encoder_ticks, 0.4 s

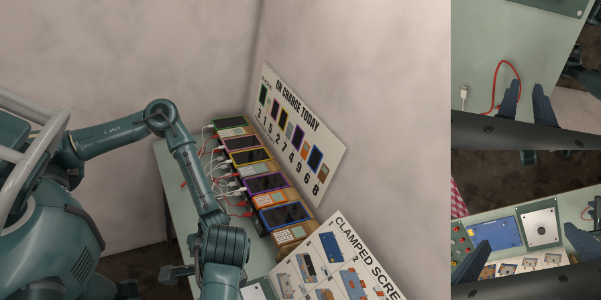R joints 125 53 -99 117 -63 98 -116, 362 -207 267, 0 0 -100, 0 100 0, 110. L joints 107 3 -119 92 106 -72 170, 414 5 55, 0 18 -98, -100 1 0, 21. Torso joints 378. Base. Camera 257 -405 866, 30 68 -67, 94 -33 9
3469,2653,923,3381,1334,3159,730,110,3263,2085,690,3098,3254,1224,3988,21,378,0,0,2048

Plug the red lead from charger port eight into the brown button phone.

3468,2654,923,3382,1333,3158,730,110,3325,2187,637,3188,3236,1182,3925,21,379,0,0,2048
